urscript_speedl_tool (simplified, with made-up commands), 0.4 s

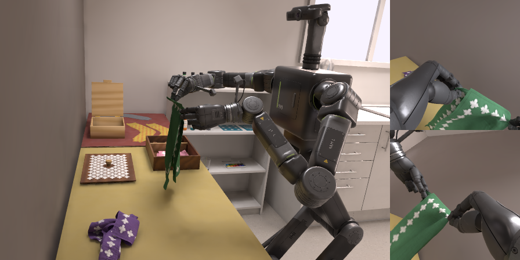R -57 223 1175, -40 56 -73, -2 -80 -60, 0, tips 14 43 124, 23 48 125, 7 52 126, -10 43 56, -22 42 51. L -20 243 1018, -81 27 52, 56 6 83, 0, tips 14 -39 125, 23 -48 125, 5 -47 124, -10 -43 56, -22 -42 51. Base. Camera 587, 2 28 96, 100 -7 0

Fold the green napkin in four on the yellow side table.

right: speedl(in_tool([-0.017, -0.025, 0.036, -0.26, -0.52, 0.45]), a=5)
right: rq_move(255)
right: set_thumb([0.000, 0.000, 0.000])
right: set_index([0.000, 0.000, 0.000])
right: set_middle([0.000, 0.000, 0.000])
right: set_ring([0.000, 0.000, 0.000])
right: set_little([0.000, 0.000, 0.000])
left: speedl(in_tool([0.068, -0.013, 0.004, 0.23, -0.15, 0.64]), a=5)
left: rq_move(255)
left: set_thumb([0.000, 0.000, 0.000])
left: set_index([0.000, 0.000, 0.000])
left: set_middle([0.000, 0.000, 0.000])
left: set_ring([0.000, 0.000, 0.000])
left: set_little([0.000, 0.000, 0.000])
set_base([0.000, 0.000, 0.000])
